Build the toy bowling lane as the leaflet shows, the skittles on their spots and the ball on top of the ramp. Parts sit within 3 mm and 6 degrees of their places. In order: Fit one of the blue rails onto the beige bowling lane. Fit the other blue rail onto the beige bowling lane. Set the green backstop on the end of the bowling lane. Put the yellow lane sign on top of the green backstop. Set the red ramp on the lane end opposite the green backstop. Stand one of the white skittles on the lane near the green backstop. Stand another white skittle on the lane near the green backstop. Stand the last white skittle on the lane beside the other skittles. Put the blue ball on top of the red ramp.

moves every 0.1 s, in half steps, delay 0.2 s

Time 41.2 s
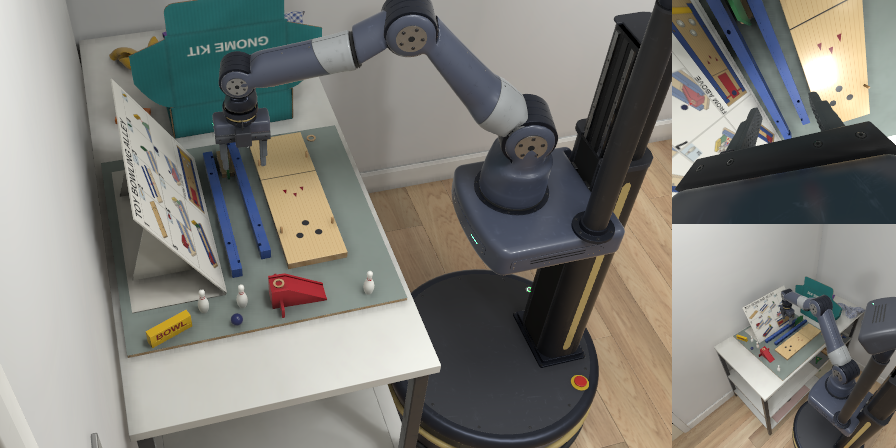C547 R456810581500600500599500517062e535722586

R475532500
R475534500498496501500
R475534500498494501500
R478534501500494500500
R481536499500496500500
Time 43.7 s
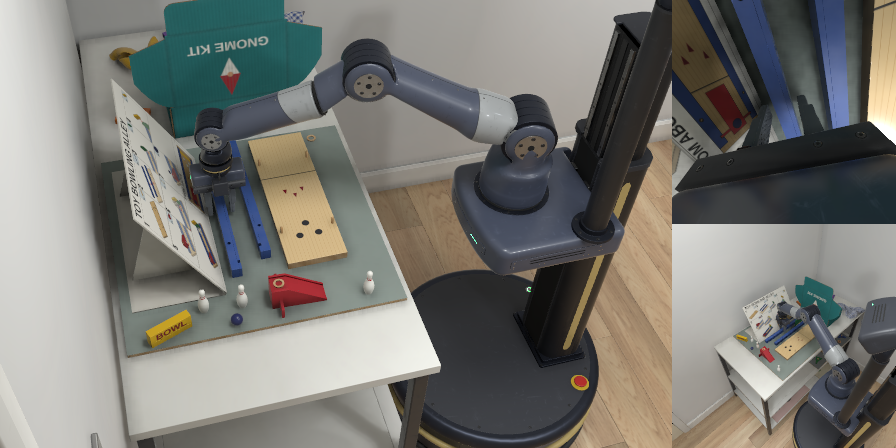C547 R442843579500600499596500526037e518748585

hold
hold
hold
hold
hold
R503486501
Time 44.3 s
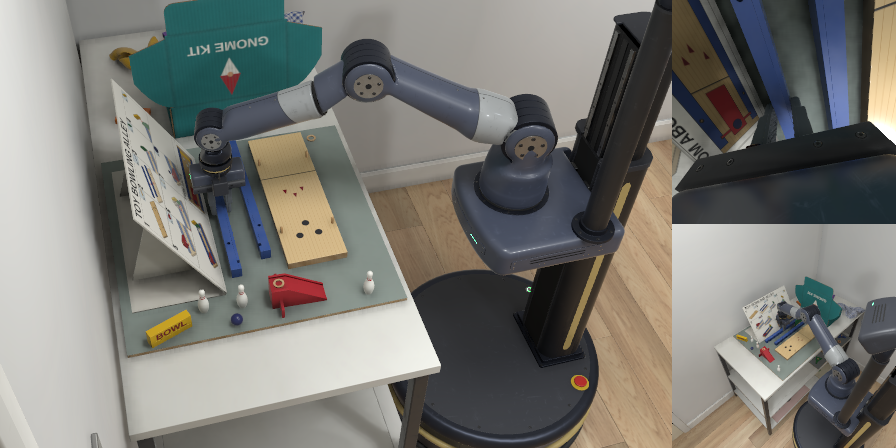C547 R442843579500600499596500526021e518748585

R500464500503498501500
R501434502506496503500
R504408503507494505500
R519404510507494505500
R540416519506496503500
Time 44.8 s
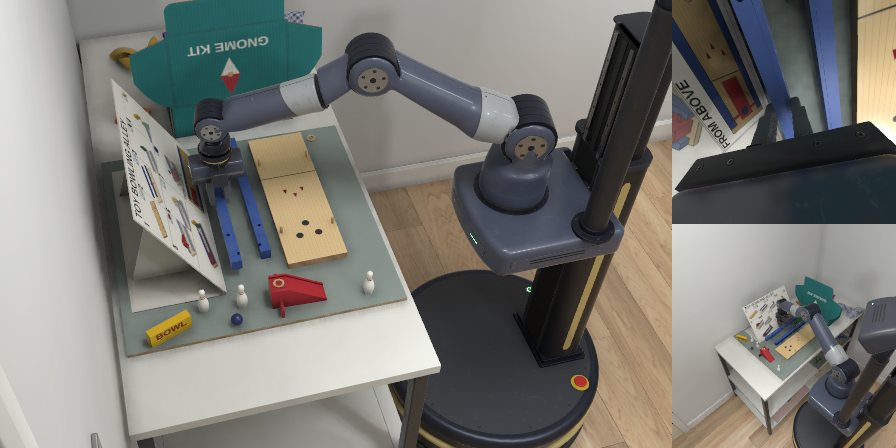C547 R442833580499600502596500528021e520744585

R566446527
R586478532497500499500
R595514534494502497500
R586546530493504495500
R566560523493504495500
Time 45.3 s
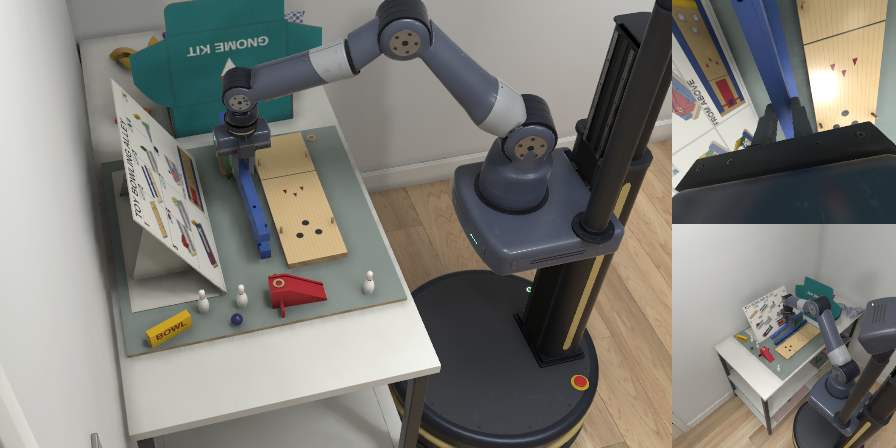C547 R455819585497600505595502531021e534724587

R537556514
R517540506499502498500
R505518502
hold
hold
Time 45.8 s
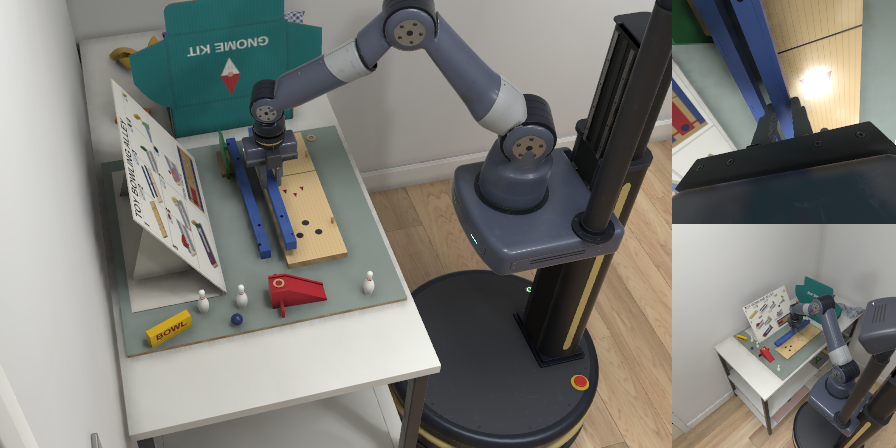C547 R469832590500600500596500528021e536721590

hold
R500502500498500501500
R500506500
R500508500
R501508502
R501508502
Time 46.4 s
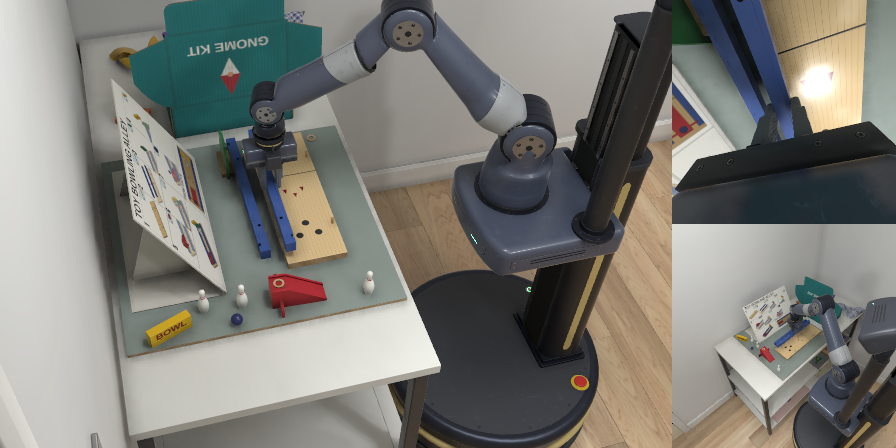C547 R469833590500600500596500528021e536722590

R503508501
R503508501500500500500
R503508501
R501506502
R500506500
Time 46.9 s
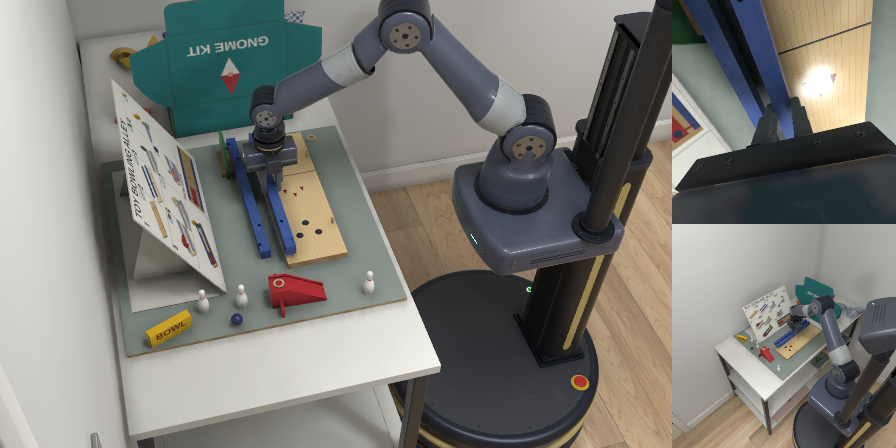C547 R469836590500600499596500528021e534723591

R500506500
R503508501
R503504501
hold
hold
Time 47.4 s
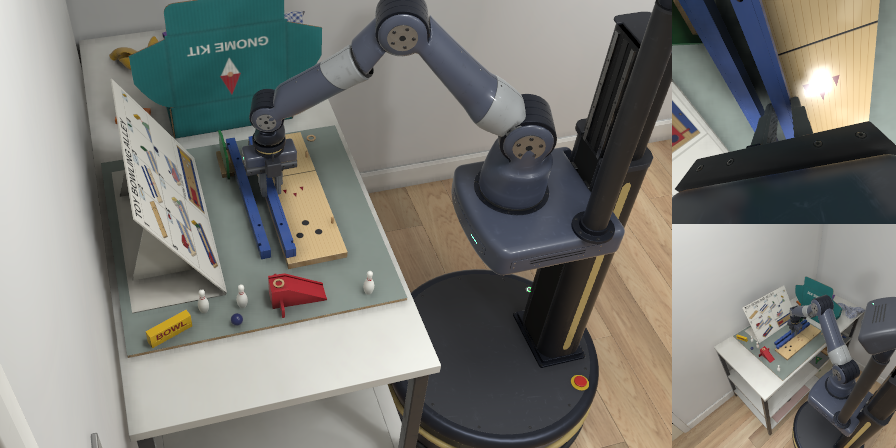C547 R469838590500600499596500528021e533724591

R501500502500500500510
hold
hold
hold
R502490499
R500472500
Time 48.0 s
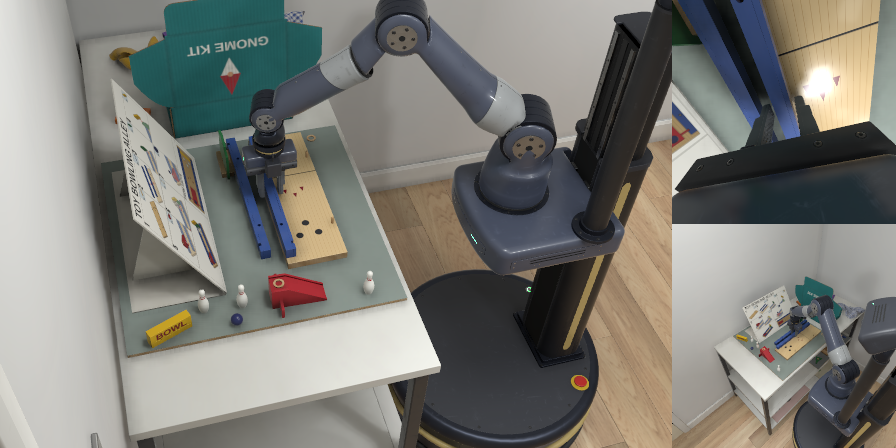C547 R469839590500600499596500528031e533725591

R490456503500500500507
R474448507
R457460510
R446486514500498500500
R450510512
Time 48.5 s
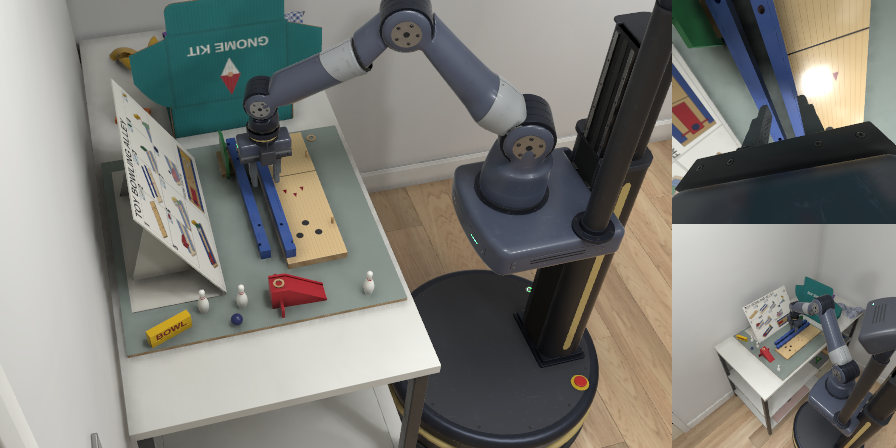C547 R465829591500600499596500528038e535723591

R465528508
R483530503
hold
R501502502501500502500
hold
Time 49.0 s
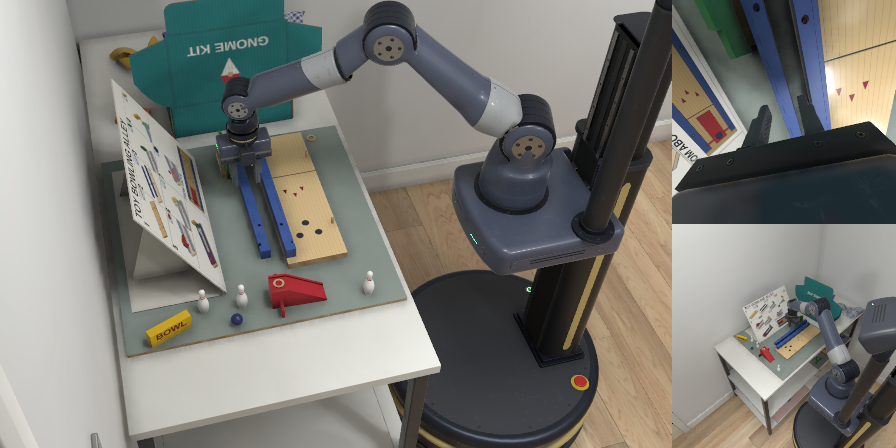C547 R455834593500600499596500529038e528731592

hold
R501514497
R501530497
R502538499
R502532499
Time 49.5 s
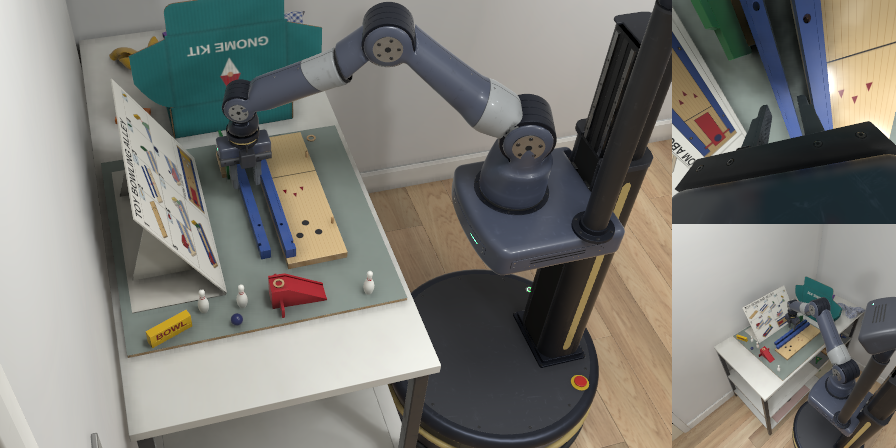C547 R455835593500600500596500529038e527732592

R502522499
R503510501
R503504501
hold
hold
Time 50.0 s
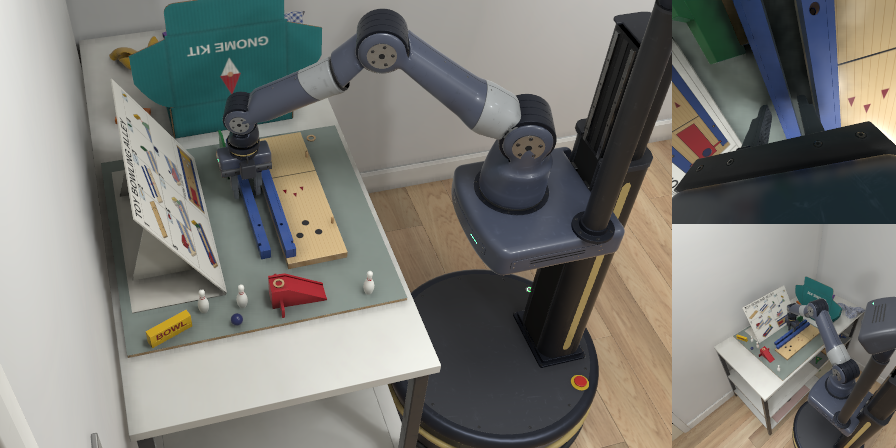C547 R455842593500600500596500529038e525736592

R503498501500502500462
hold
R501498502500500500500
hold
hold
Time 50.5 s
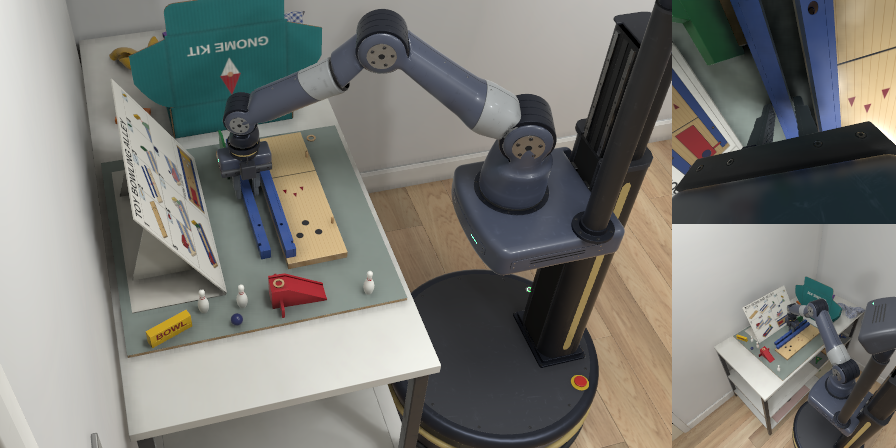C547 R455843593500600500596500528024e525736592

hold
R503494501
R503474501
R507450501
R522426502
R540414503500502500500
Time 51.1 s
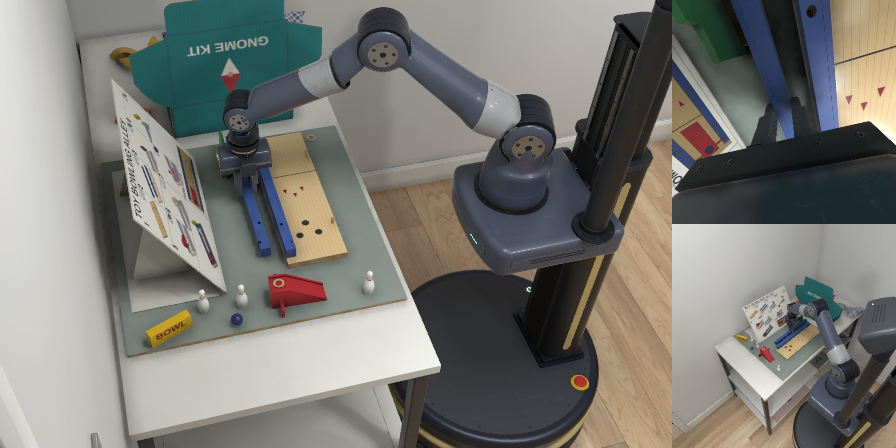C547 R455839593500600500596500528021e525735592

R567422506
R590444509
R602470514
R606492517
R606520517
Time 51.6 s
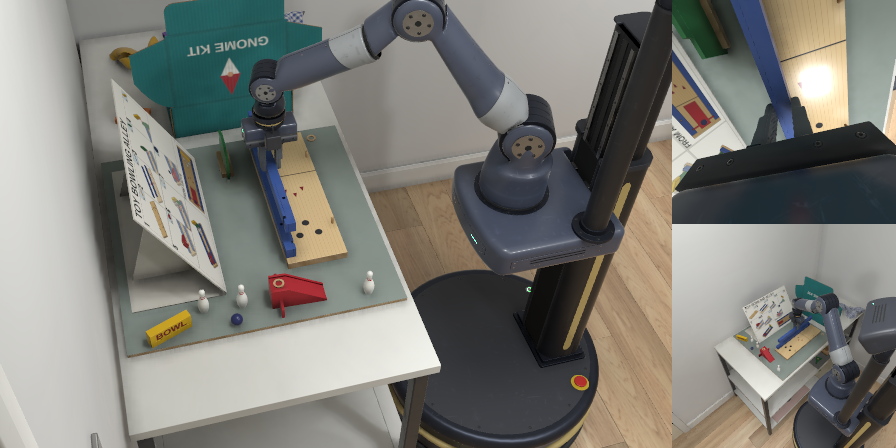C547 R471822594499600500596501527021e540718592

R594540512
R564548508
R535544506
R514526504500498500500
hold
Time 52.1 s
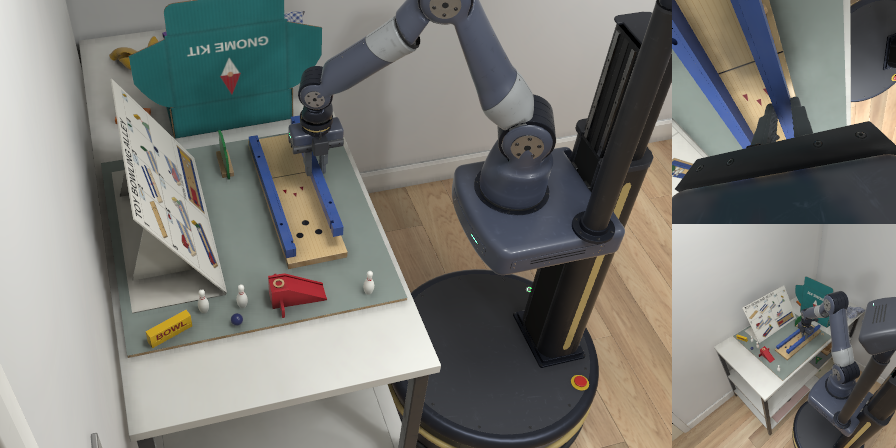C547 R494830598500600500596500527021e552709594

R500500500500500500500
hold
hold
R500502500
R500504500500502500500
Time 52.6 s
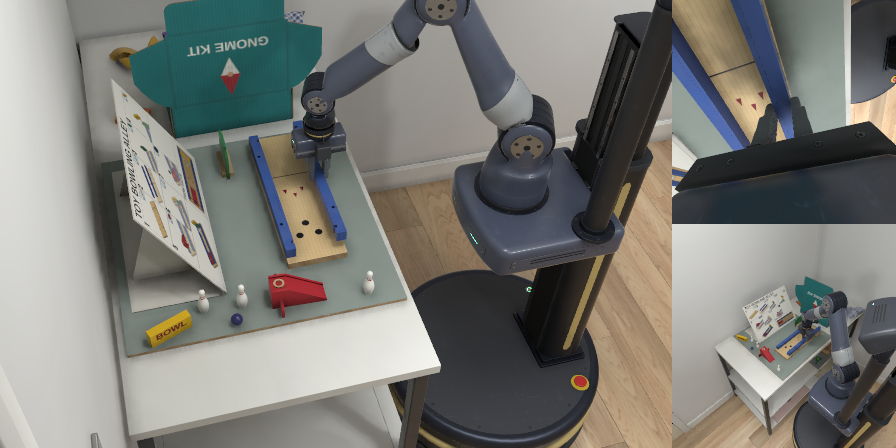C547 R495832598500600500596500528021e550710594

R500506500
R500508500
R502508499
R502508499
R500508500
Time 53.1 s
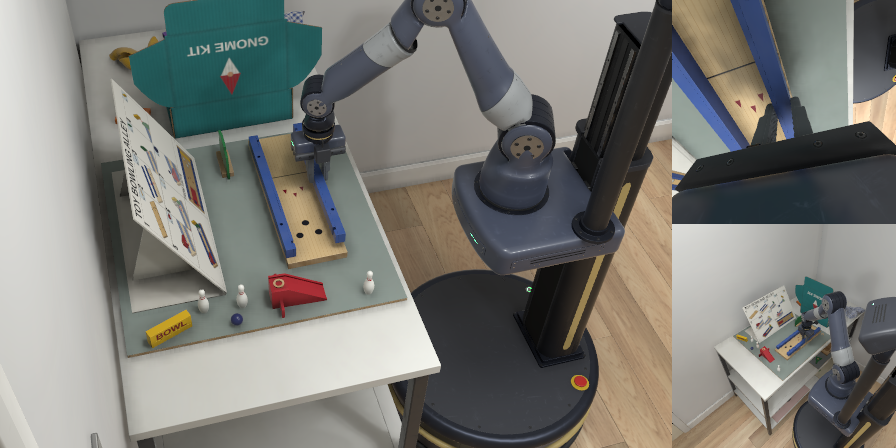C547 R495834598500600500596500527021e549711594

R501508502
R501508502
R500508500
R500508500
R500508500
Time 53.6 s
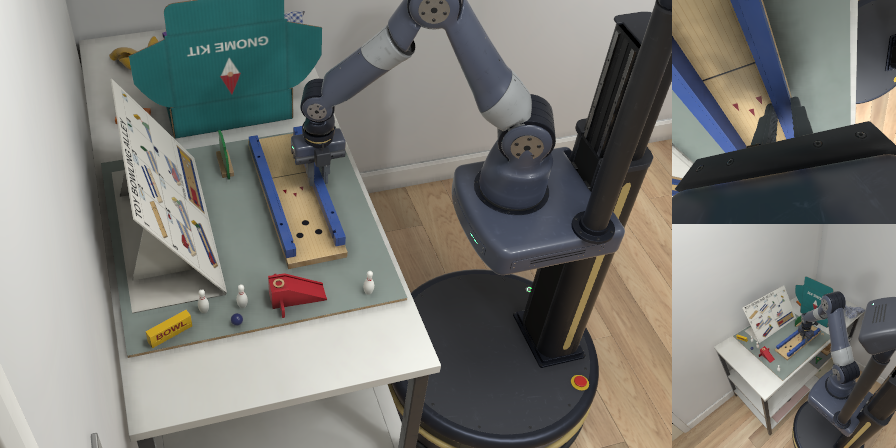C547 R495837598500600500596500527021e547712594

hold
hold
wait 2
R502500499500500500510
hold
hold
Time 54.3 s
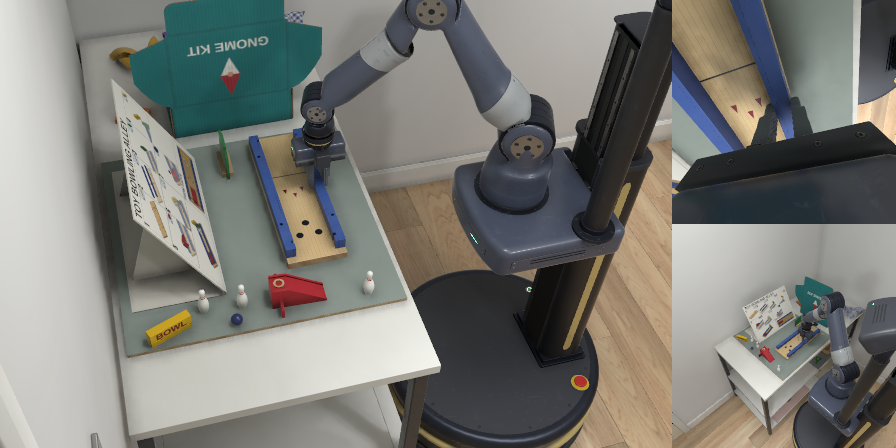C547 R495838598500600500596500527021e546713594

R501500502
R501490502
R499472503
R490450506
R470432512
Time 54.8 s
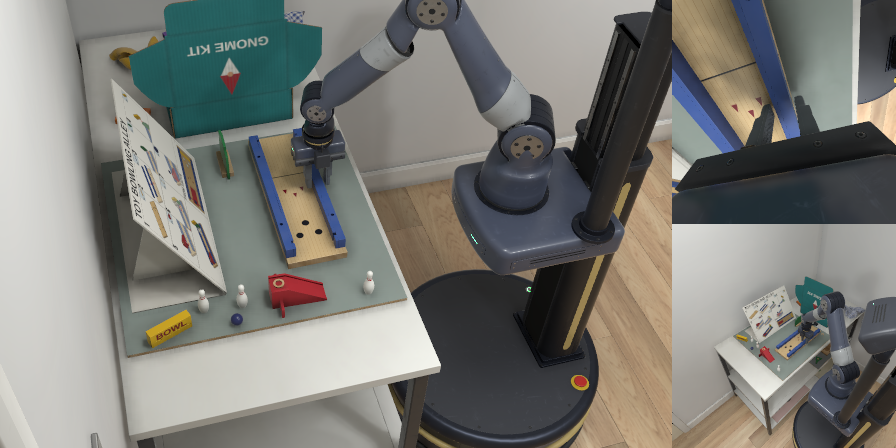C547 R494837598500600500596500527031e547712594

R452430520500502500491
R435436527
R424444531500500500500
R417450535
R413456537
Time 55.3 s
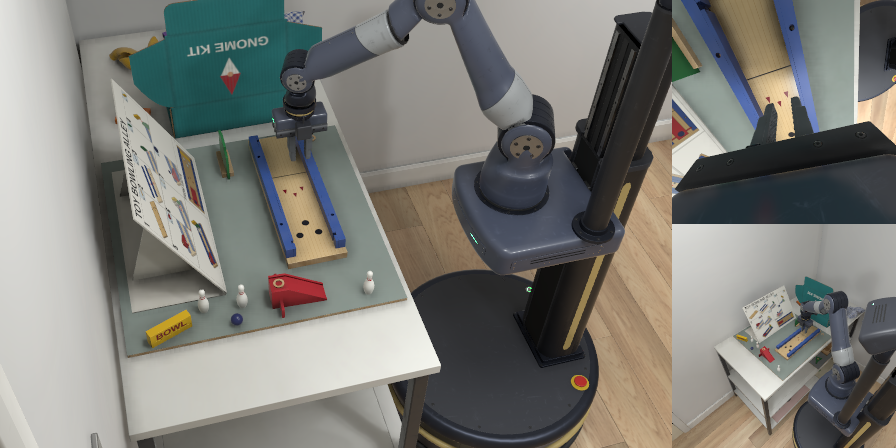C547 R482820603500600500596500527022e550710595

R411468538
R408480540
R406494541
R410510539
R413526537
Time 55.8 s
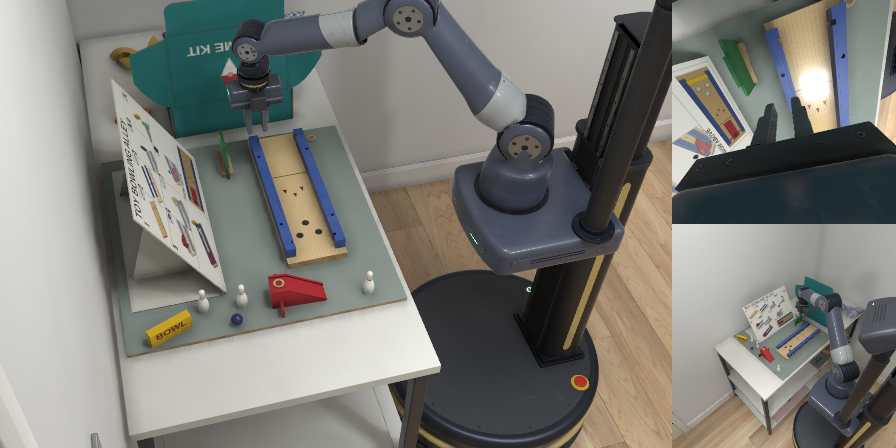C547 R461811612500600500596500527022e538721600

R431536529
R460542518
R483532507
hold
R500500500
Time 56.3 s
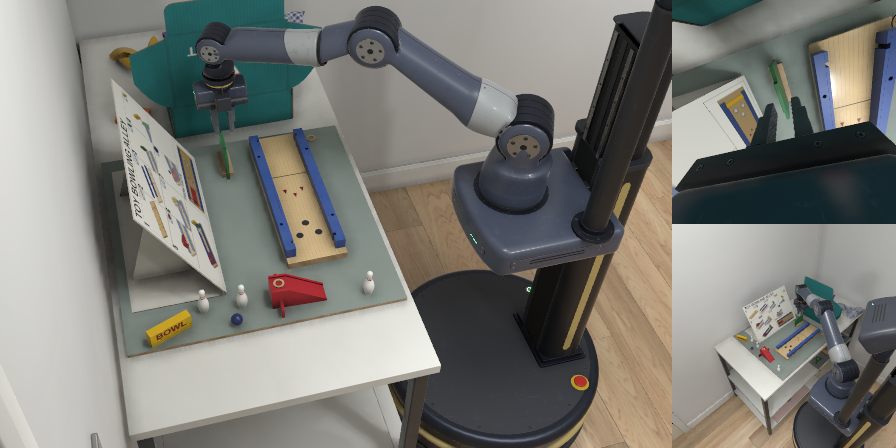C547 R441820620501600500596499527022e522743605

hold
hold
R500516496
R497536495
R498546497
R502542499
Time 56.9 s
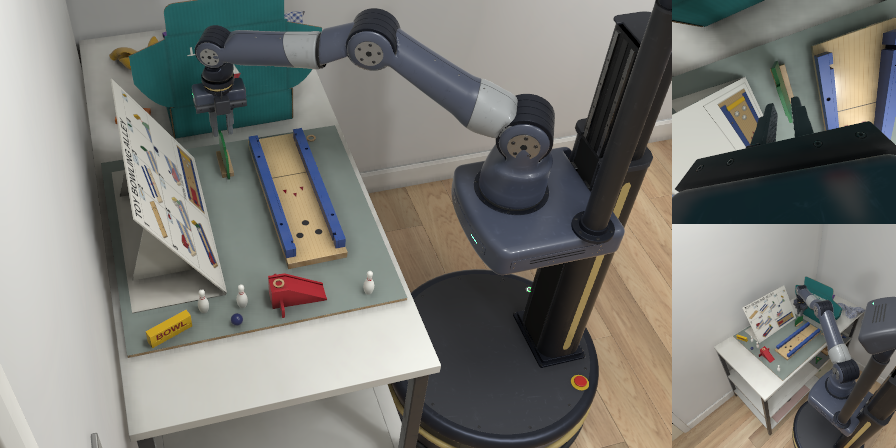C547 R440821620500600500596500527022e521745605

R502526499
R502512499500500500478
hold
hold
hold
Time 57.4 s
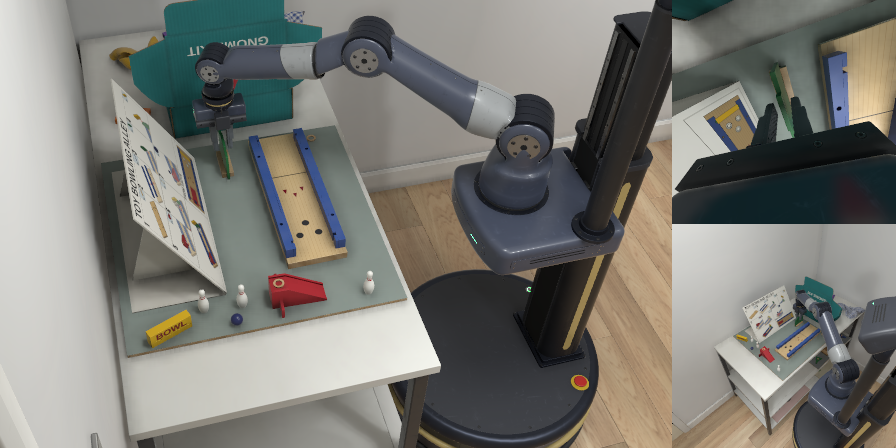C547 R439831619500600500596500527021e519749605

hold
hold
R503494501
R503480501
R503462498500504500500
R511444487500512500500
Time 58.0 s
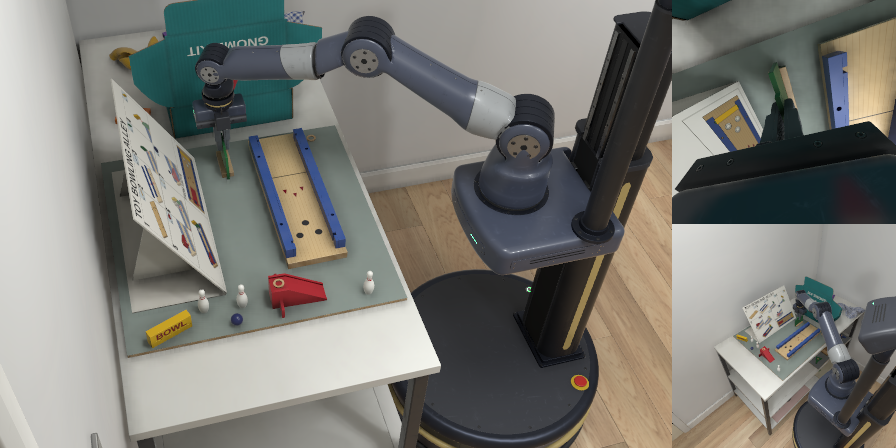C547 R440831619500600500596500527005e520748605

R523434471500522500500
R542432452500536500500
R556440437500548500500
R566452425500552500500
R568464421499554498500
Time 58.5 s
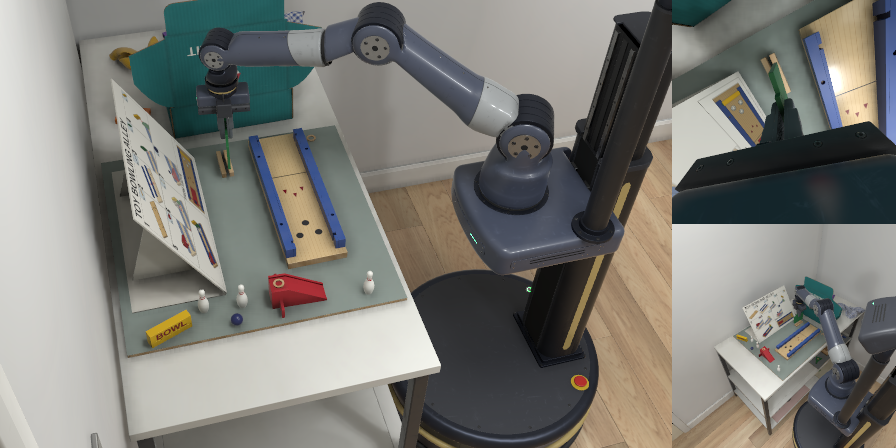C547 R444818614500600500599500511005e525737602

R569470418499554498500
R570476420500554500500
R571480417500556500500
R571484417497554499500
R571490417497554499500
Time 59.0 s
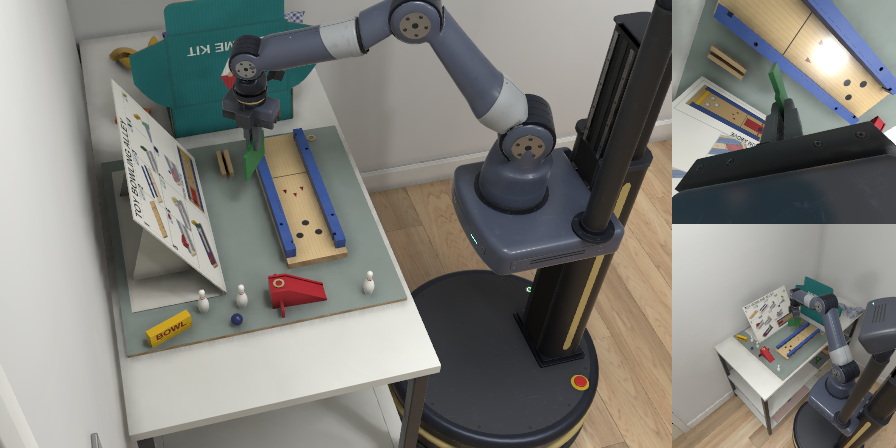C547 R462808592500600500592500461005e541717591

R571498417500554500500
R572506416500556500500
R570514420499554498500
R564530425497552499500
R554546433497548499500
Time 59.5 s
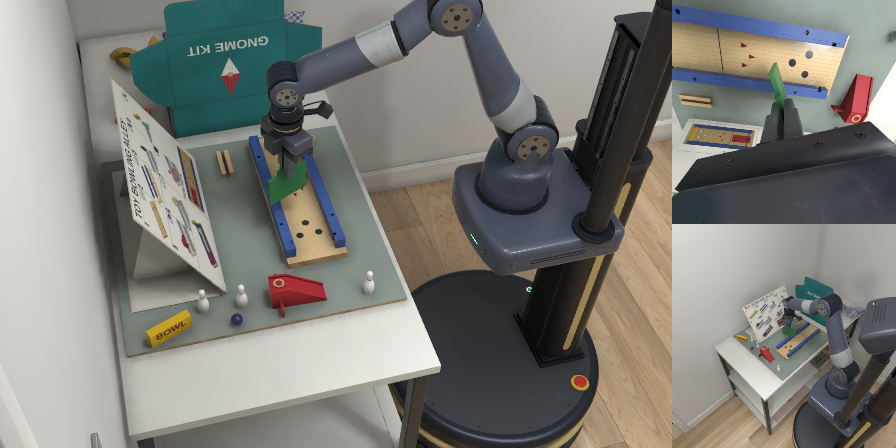C547 R481807570500600500561500421005e555707582

R536550454500536500500
R520546478500522500500
R510528492
hold
hold
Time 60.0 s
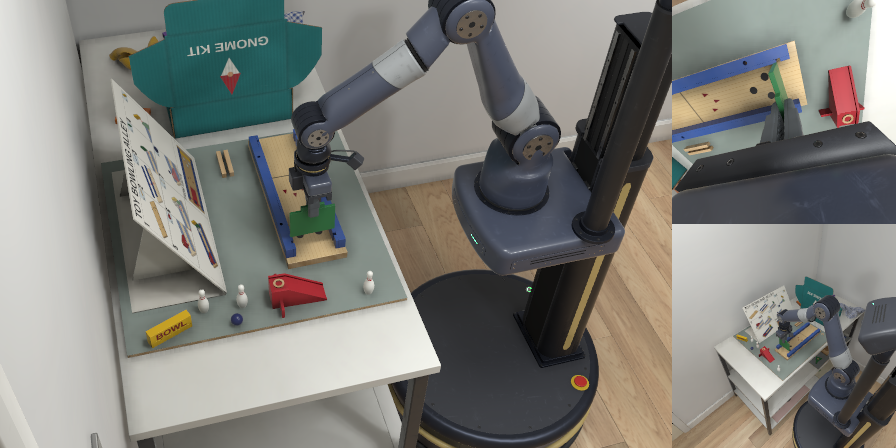C547 R493817555500600500530500404005e557707575

hold
hold
hold
R499498503
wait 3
R501502502
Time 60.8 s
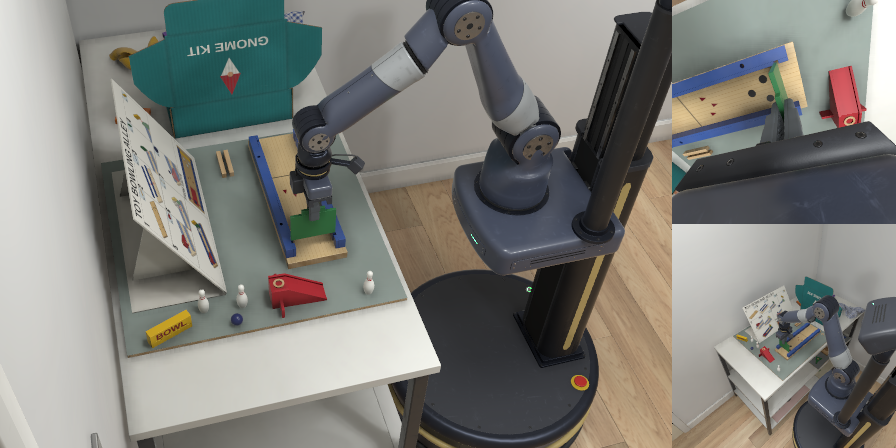C547 R494819555500600500528500404005e556707575

R503504501
R503508501
R503510501
R503510501
R501510502
R501510502
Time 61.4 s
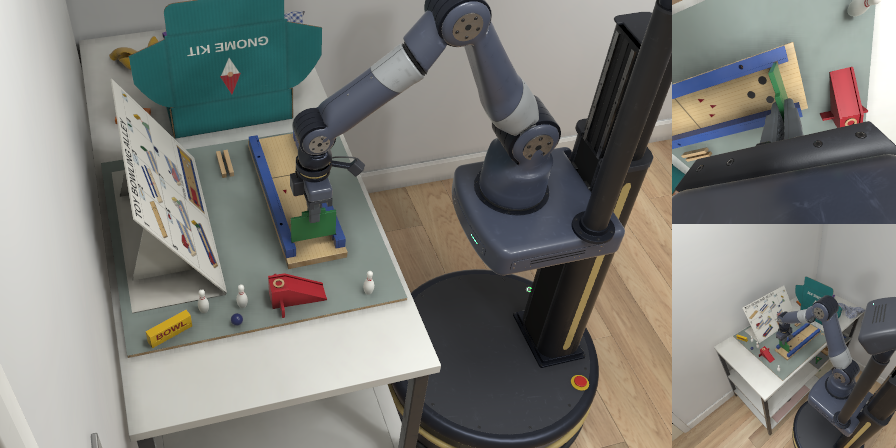C547 R494821555500600500528500404005e555708575

R501510502
R501510502
R500510500
R500510500
R501510502
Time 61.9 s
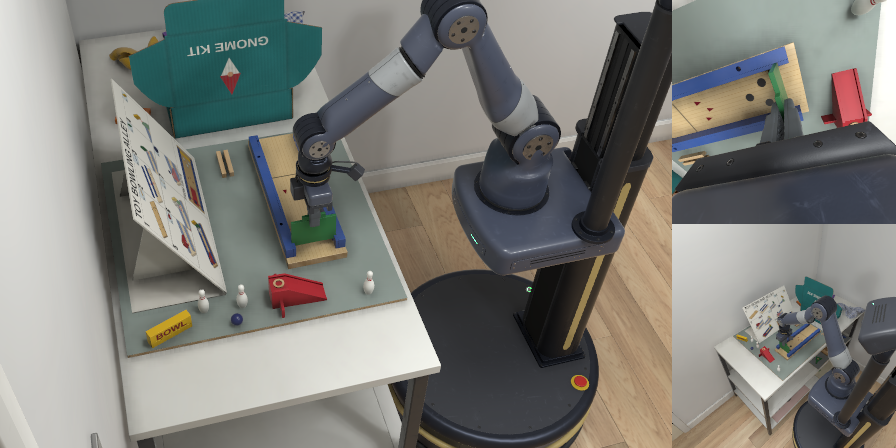C547 R494824555500600500528500404005e554709575

R503510501
R503510501
R501506502
R501502502
hold
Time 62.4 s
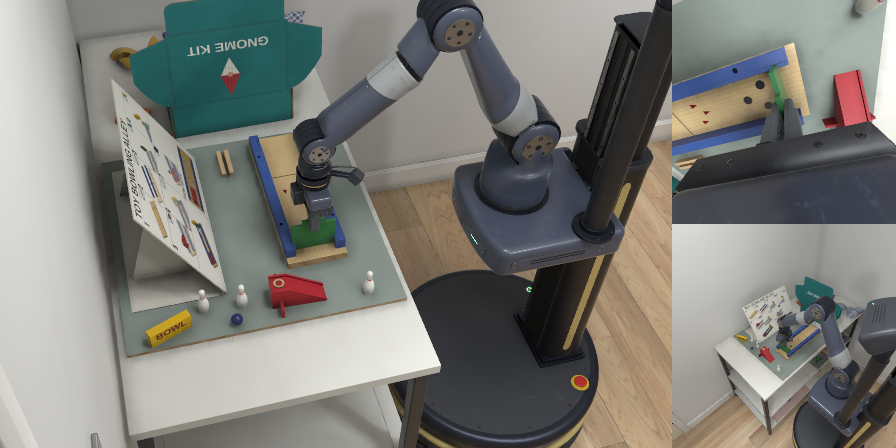C547 R494827555500600500528500404005e552710574

hold
R501502502500500500510
hold
hold
R500498500
R500486500
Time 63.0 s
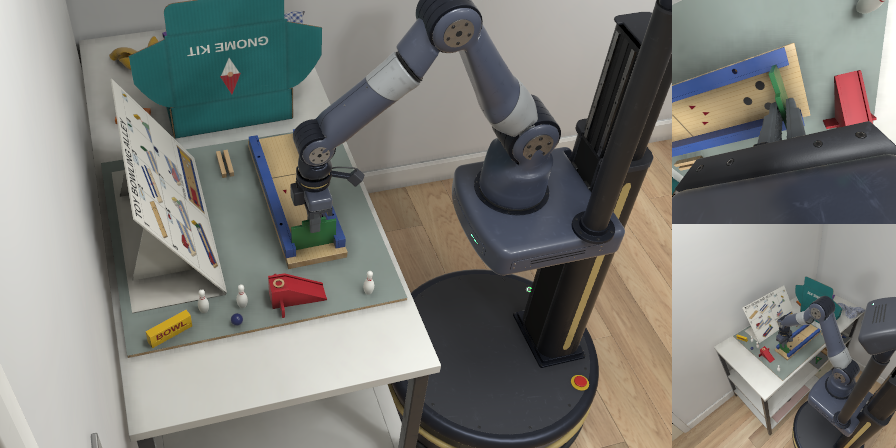C547 R494828555500600500528500404014e552710574

R500468500
R494454497499500503521
R486448492499498503500
R471446477499494507500
R450448459500490512500
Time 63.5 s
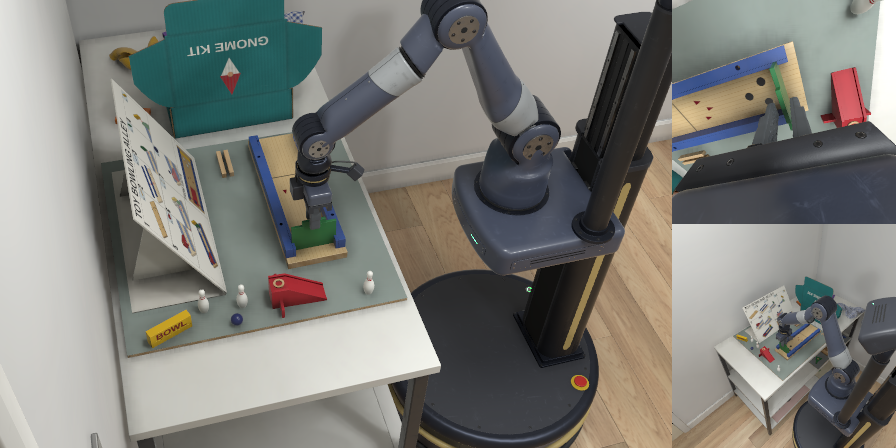C547 R493822554499600500528500404024e554708575

R432460444499488514500
R425476436499486514500
R426490429498486517500
R427498426496488518500
R427504426498488517500
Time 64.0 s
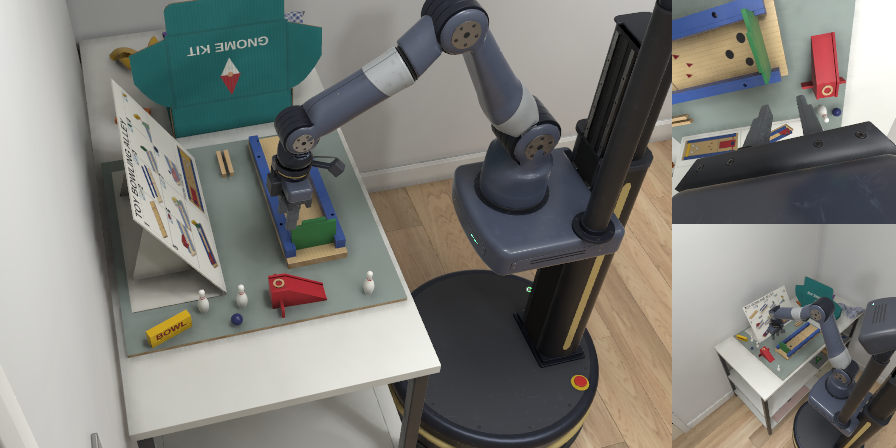C547 R479811542490599498537502407036e553710571

R427506426499488519500
R430508427499488519500
R430510427499488519500
R426514429499488519500
R423516431501486518500
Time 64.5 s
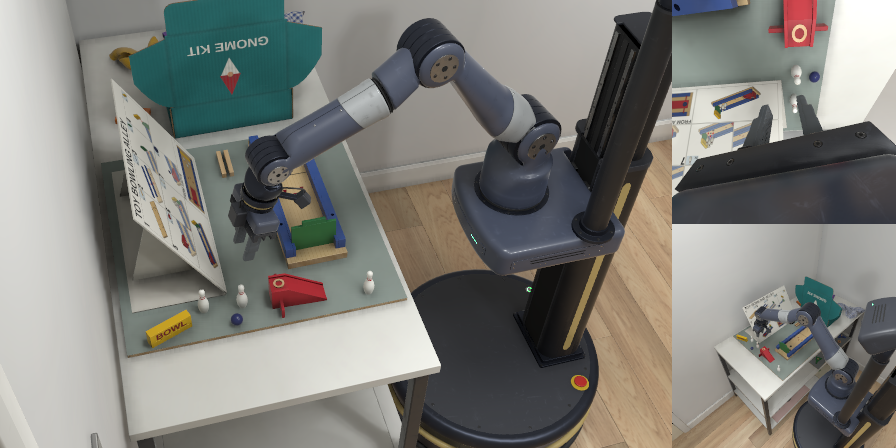C547 R461811524476597496545507411036e543721560

R424522437500486516500
R424530442498486517500
R425542452497488515500
R428554465498488513500
R442558478499490510500
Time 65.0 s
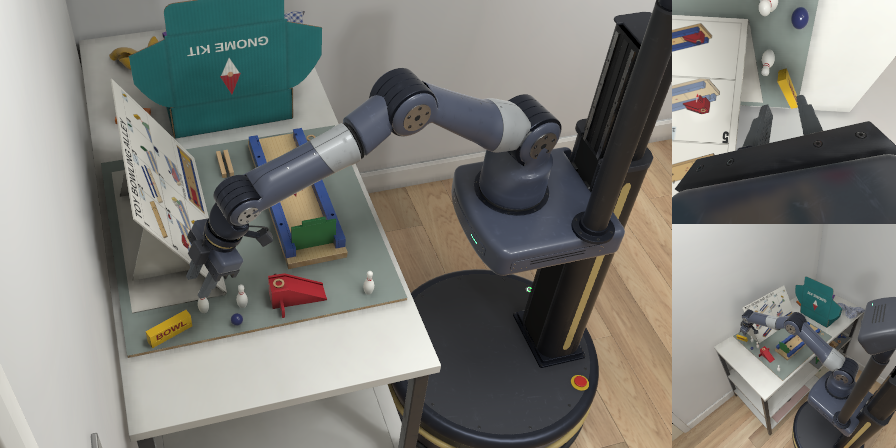C547 R439818503461592491555516418036e532741550

R465552490497494506500
R486532499497496504500
R495514503
hold
hold
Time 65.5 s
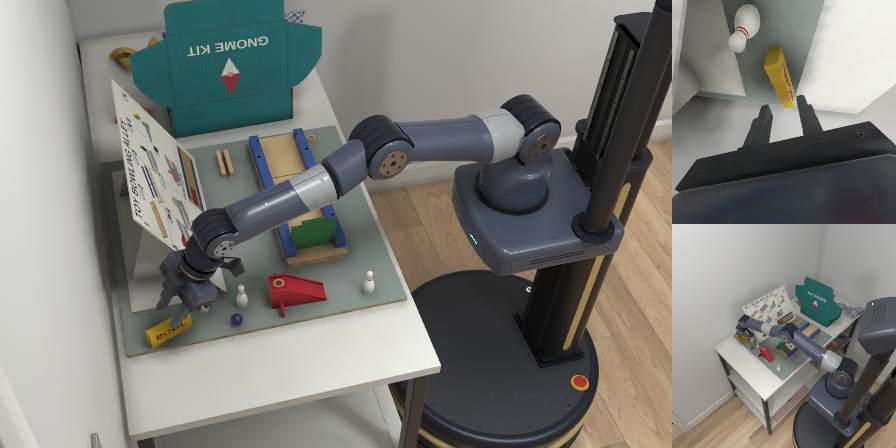C547 R426831497456589487560518422036e524762546

hold
hold
R504508503
R505518504
R503530505
R499536507498502501500
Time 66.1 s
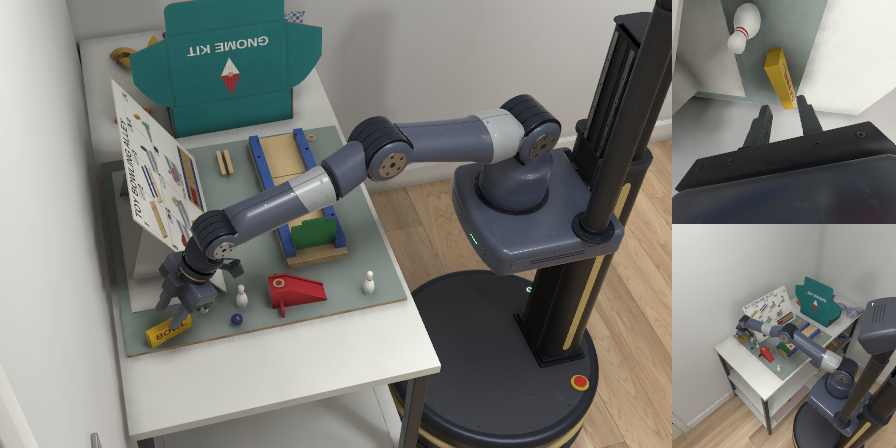C547 R426832497455588487560519422036e524763546

R498532508
R498524505
R500516504
R502508503
hold
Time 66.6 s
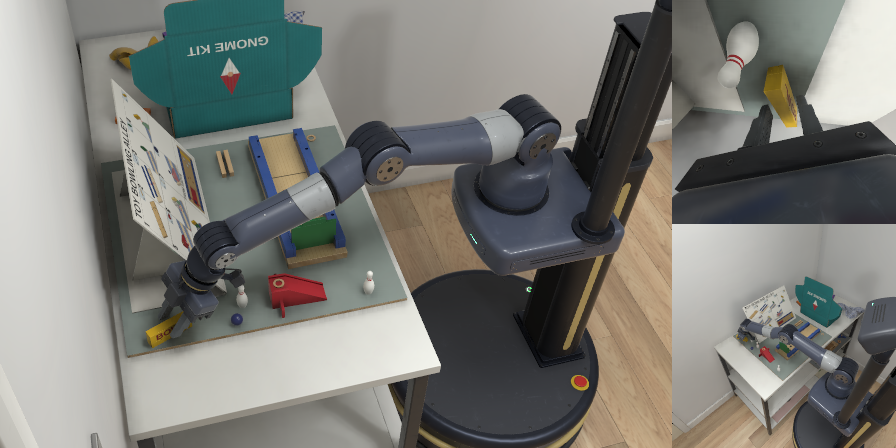C547 R425841498455588486559518422036e523766547

R501498502
R501498502500500500464
hold
hold
hold
